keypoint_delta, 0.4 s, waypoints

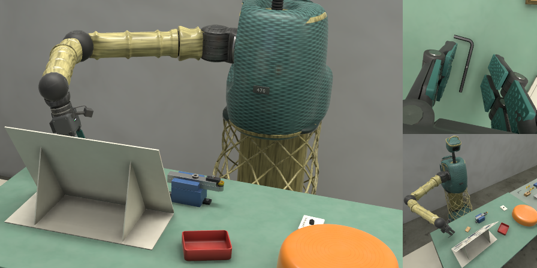R -341 832 1739, 30 95 -2, -10 1 -99, 44. Camera 902, 2 39 92, 100 -4 0

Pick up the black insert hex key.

R501518500498501500498501500
